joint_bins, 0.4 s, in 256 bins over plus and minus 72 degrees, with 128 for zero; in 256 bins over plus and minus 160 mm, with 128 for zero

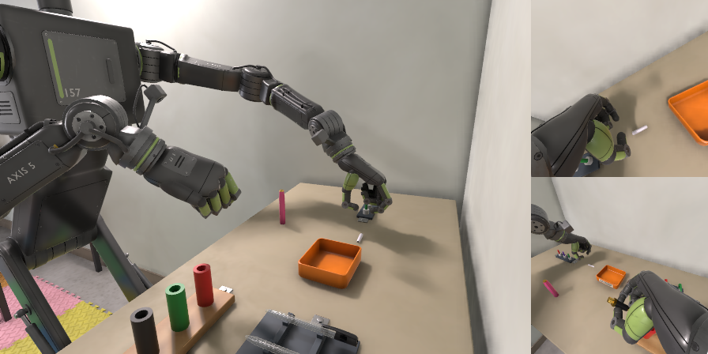R joints 25 25 -27 112 42 -72 43, 479 -54 905, -8 55 -83, 99 14 -1, 0, tips 18 33 107, 19 51 107, 6 45 63, -10 43 56, -22 42 50. L joints 76 32 -100 59 69 -33 45, 668 221 812, 1 -16 -99, -100 -2 0, 12, tips 17 -28 106, 17 -66 108, 6 -44 74, -10 -40 66, -22 -40 58. Torso joints 418. Base. Camera 786 -435 1087, -47 84 -27, 88 48 -4

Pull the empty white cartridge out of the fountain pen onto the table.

128 128 128 128 128 128 128 0 128 128 128 128 128 128 128 128 128 128 128 128 128 128 128 134 137 125 133 121 115 143 30 128 128 129 128 128 128 128 128 128 128 128 128 128 128 129 128 128 128 128
